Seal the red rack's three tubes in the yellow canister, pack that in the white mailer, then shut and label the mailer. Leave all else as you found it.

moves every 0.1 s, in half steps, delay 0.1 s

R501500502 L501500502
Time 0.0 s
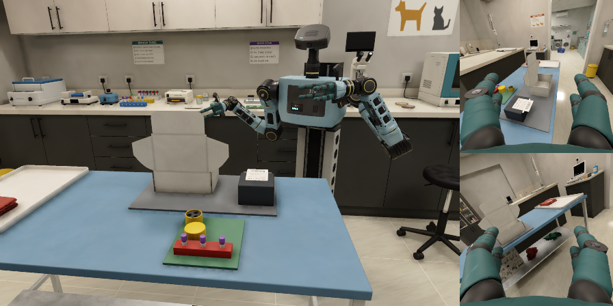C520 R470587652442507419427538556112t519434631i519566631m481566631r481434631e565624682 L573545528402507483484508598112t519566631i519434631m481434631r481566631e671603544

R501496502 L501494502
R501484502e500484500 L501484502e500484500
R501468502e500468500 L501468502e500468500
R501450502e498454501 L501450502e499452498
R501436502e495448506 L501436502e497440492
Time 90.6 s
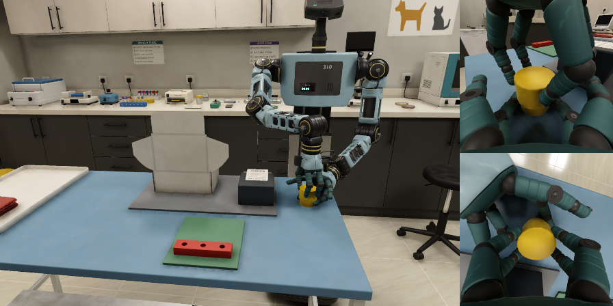C520 R564619479500600499514499401040t519472630i519529631m481528631r481473630e530564548 L565624480429517432431500573112t519579624i519420624m481467637r481529636e653598574

hold
hold
R497518502502514499500e500500500
R497518502502526499500
R497518502500534500500
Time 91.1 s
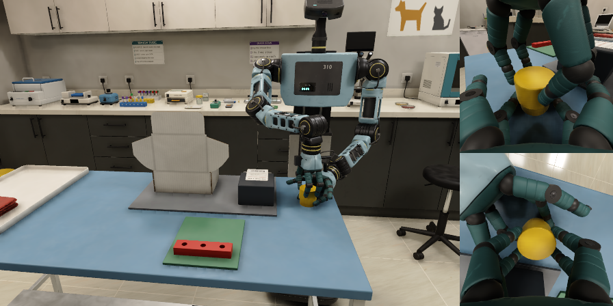C520 R564619479500600499511499401040t519472630i519529631m481528631r481473630e530564548 L565624480428517432431500573112t519579624i519420624m481467637r481529636e653598574

R497518502500538500500
R497520502500544500500
R497520502500552500500
R497520502500550500500
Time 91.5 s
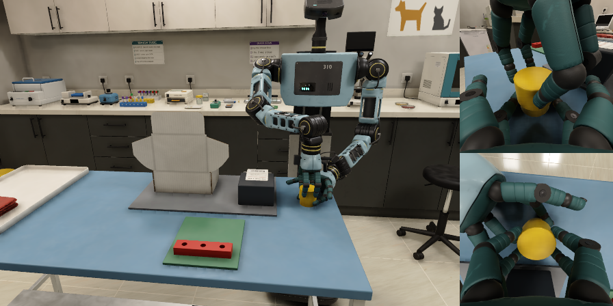C520 R564619479500600499492499400040t519472630i519529631m481528631r481473630e530564548 L565624480429517432431500573112t519579624i519420624m481467637r481529636e653598573

R497520502500544500500
R498520501502530499500
hold
R498520501500510500500
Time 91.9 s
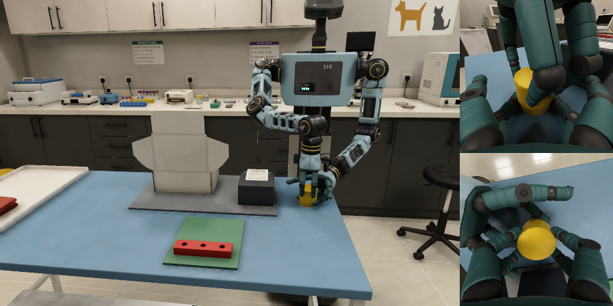C520 R564619479500600499469499405040t519472630i519529631m481528631r481473630e531565548 L565624480428517432431500573112t519579624i519420624m481467637r481529636e653598574

hold
hold
hold
R497522502502516499500
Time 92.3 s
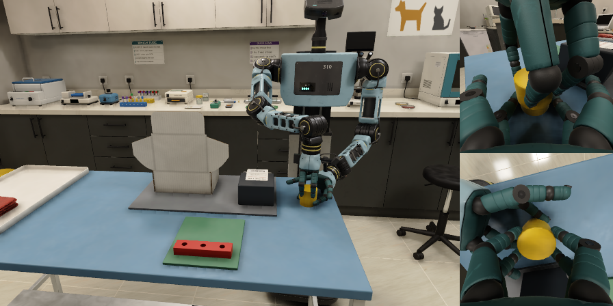C520 R564619479500600499467499406040t519472630i519529631m481528631r481473630e531565548 L565624480428517432431500573112t519579624i519420624m481467637r481529636e653598573

R497524502502528499500
R497528502500538500500
R497530502500542500500
R497530502500550500500
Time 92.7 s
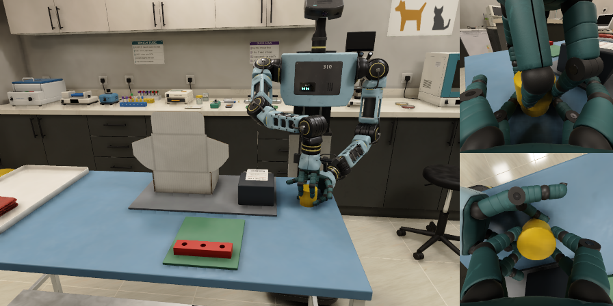C520 R564619479500600500457500410040t519472630i519529631m481528630r481473630e531565548 L565624480429517432431500572112t519579624i519420624m481467637r481529636e653598573

R496530501500560500500
R496530501502560499500
R497530502502552499500
R498530501502534499500
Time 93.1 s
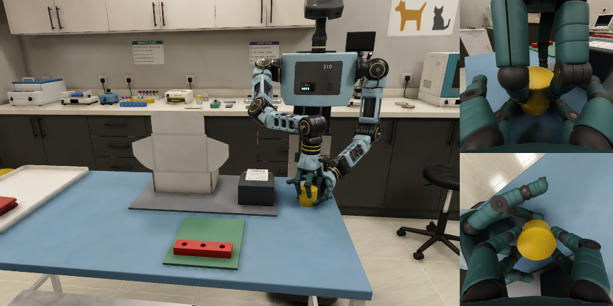C520 R564619479500600499434500425040t519472630i519529631m481528630r481473630e533566549 L565623480429517432431500573112t519579624i519420624m481467637r481529636e653598574

R498530501501520502500
hold
hold
R496530501
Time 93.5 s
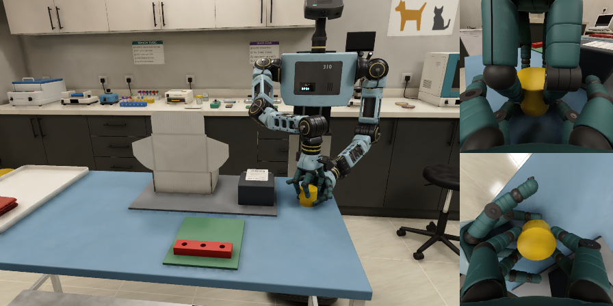C520 R564619479500600499425500434040t519472630i519529631m481528630r481473630e533567549 L565623480429517432431500573112t519579624i519420624m481467637r481528636e653598573

hold
R496526501 Lm500510499r500493499
R496520501 Lm500499500r500499500
R496512501 Lm500498500r500502500
R496506501 Lm500496499r500504499
R497502502 Lt500497502i500504502m500491495r500512496
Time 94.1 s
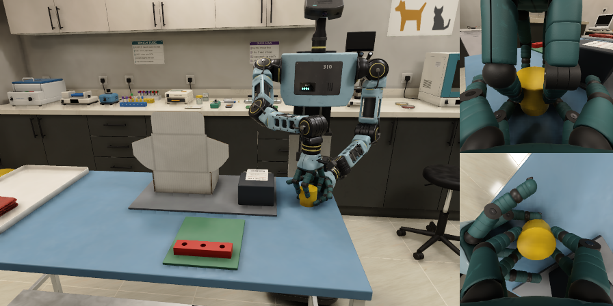C520 R564619479500600500424500435040t519472630i519529631m481528630r481473630e533567549 L565624480429517432431500572112t519579624i519420624m481465637r481530636e653598574

R497502502 Lt500492505i500508505m500480493r500526494
L508498511t500490505i500510505m500475494r500530495
R498500504 L527492530t500491504i500509504m500474496r500528497
L546488548i500507503m500484499r500516499
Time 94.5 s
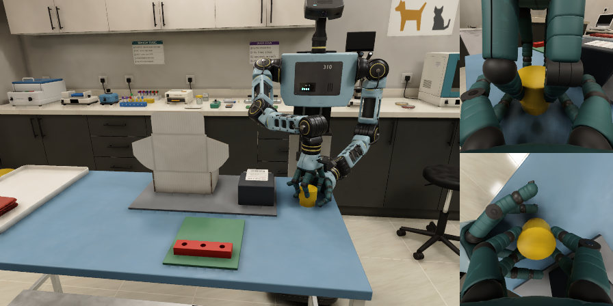C520 R564619479500600500423500436040t519472630i519529631m481528630r481473630e533567549 L565624480429517432431500572112t519575627i519425627m481452633r481546633e652599575

L562484559500500500500t500497502m500493500
L571474557503504498500r500501500e549496571
L582458546504508492500
R501486502499494498500 L589438525508514487500t500499500i500501500m500501500
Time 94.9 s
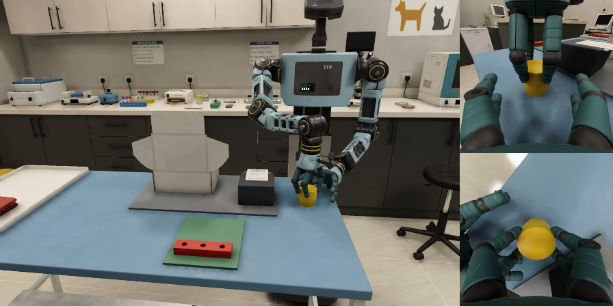C520 R564619479500600500423500436040t519472630i519529631m481528630r481473630e533567549 L574622488429518432431500572112t519567631i519433631m481433631r481567631e658599586

R501458502500484500500 L595424506511518482500
R500424500500472500500e482470486 L597414492513520478500
R500398503500462500500 L598410484515522476500
R495388506500456500500 L598406481516522475500
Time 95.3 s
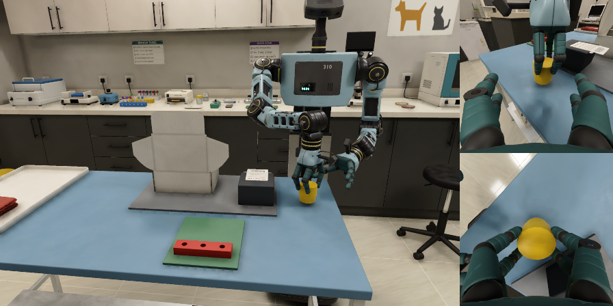C520 R564614479500600500428500431040t519472630i519529631m481528630r481473630e531565548 L589611491425528440438501578112t519566631i519434631m481434631r481566631e665598592

R485390514500452500500 L598404481516524475500
R471404524500450500500e456470495 L596404481516524475500
R453422538500450500500e431472505 L594404482516524475500
R432444553500450500500e404474519 L587410482515522476500
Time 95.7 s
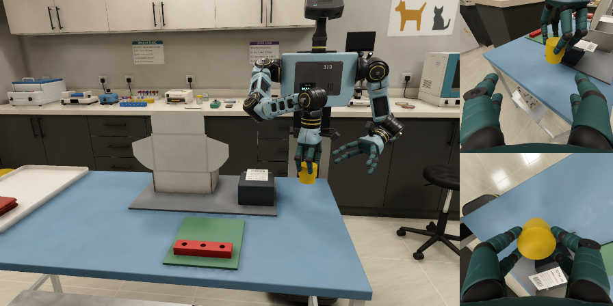C520 R562596481500600499448499414040t519472630i519529631m481528630r481473630e526560546 L605596488423544453449501586112t519566631i519434631m481434631r481566631e677596580

R415466569501450502500e379470539 L574422485513518480500
R402480579503448500500e368460551 L554442489509514486500
R397488585503448500500e367450565 L531464494
R393492588504450499500e374444575
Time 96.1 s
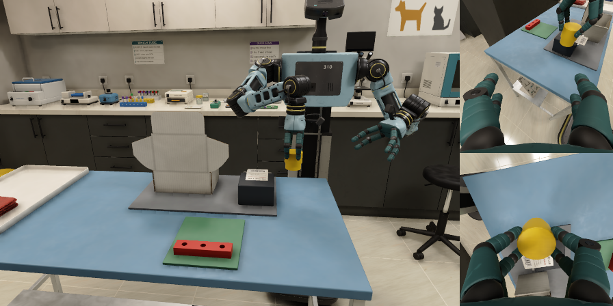C520 R550589490500600498475498403040t519472630i519529631m481528630r481473630e508555551 L618584485424556466459500591112t519566631i519434631m481434631r481566631e686590566

R392492586504450499500e390452583
R391494582504450499500
R391494575503450500500
R391494567503450500500
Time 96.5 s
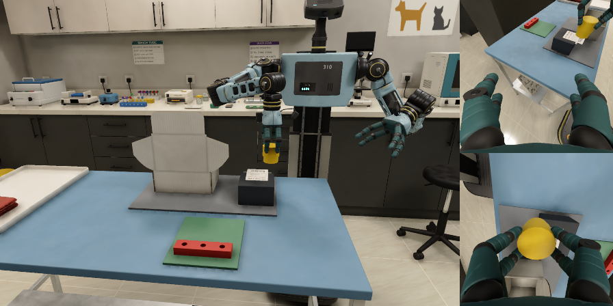C520 R533588503500600499503499400040t519472630i519529631m481528630r481473630e489548565 L619582485425557467460500592112t519566631i519434631m481434631r481566631e687588564

R389494559501450502500
R386496551501450502500
R384496542501450502500
R382498536501450502500
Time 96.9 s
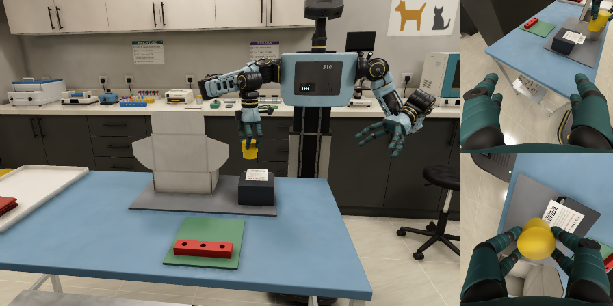C520 R515587513500600499531499405040t519472630i519529631m481528630r481473630e478544580 L619582485425557467460500592112t519566631i519434631m481434631r481566631e687588564

R382498529501450502500
R381498522501450502500
R380500517501450502500
R379500516501450502500
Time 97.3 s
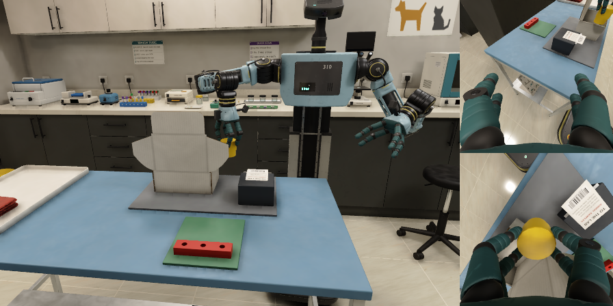C520 R495587518500600500557499418040t519472630i519529631m481528630r481473630e474540591 L619582485425557467460500592112t519566631i519434631m481434631r481566631e687588564

R378500514501450502500
R380500513498450501500
R376502511498452501500
R383508508500460503500
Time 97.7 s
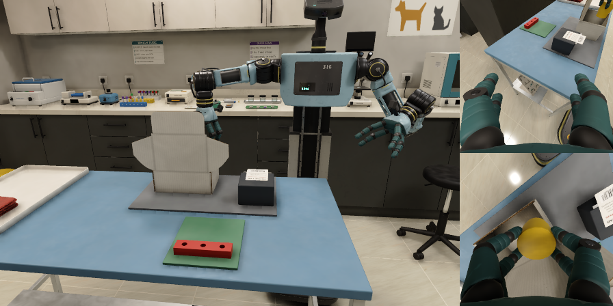C520 R475587520501600500578499437040t519472630i519529631m481528630r481473630e473538596 L619582485425557467460500592112t519566631i519434631m481434631r481566631e687588564

R396516505500474503500
R424518502500486503500
R458512501
R483506500
